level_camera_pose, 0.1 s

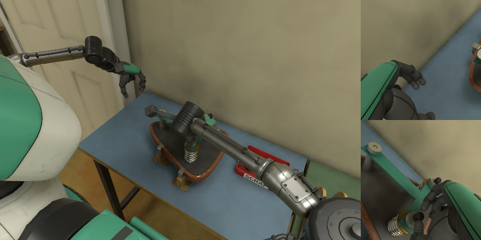R 53 534 478, 3 100 4, 36 -5 93, 9, tips 18 30 106, 18 64 108, 7 44 71, -10 40 61, -22 40 56. L -164 516 699, 0 100 1, -71 0 -71, 50, tips 15 -14 124, 24 -79 126, 7 -79 125, -10 -40 66, -22 -39 60. Base. Camera 1514, 2 69 73, 100 -2 0
R513633369503600504536495593009t500500500i500500500m500500500r500500500l500500500 L459629425500600501429500429050t500500500i500500500m500500500r500500500l500500500 B500500500

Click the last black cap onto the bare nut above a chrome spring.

R513631369502600504536495593009m500499503r500500502l500500502 Lt500501500r500500499
